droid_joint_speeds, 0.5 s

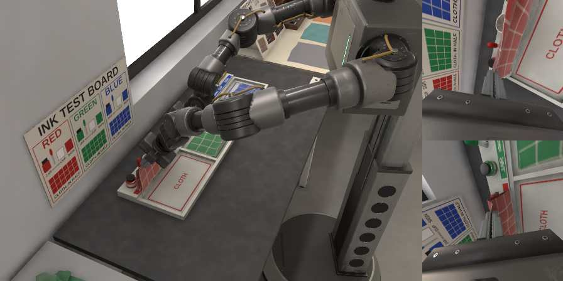R joints 79 -13 -118 51 -62 -29 89, 662 -16 150, 55 -20 -81, -76 28 -58, 2. L joints 81 19 -120 67 -25 -14 28, 728 162 150, 55 -20 -81, -76 28 -59, 2. Torso joints 876. Base. Camera 437 1112 1075, 5 -76 -65, -100 -7 0

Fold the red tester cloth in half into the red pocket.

[-0.10, -0.03, -0.02, 0.04, 0.00, -0.10, 0.09, 0.99, -0.06, 0.07, -0.07, 0.14, 0.11, -0.12, 0.00, 1.00, 0.000, 0.000, 0.000, 0.000]
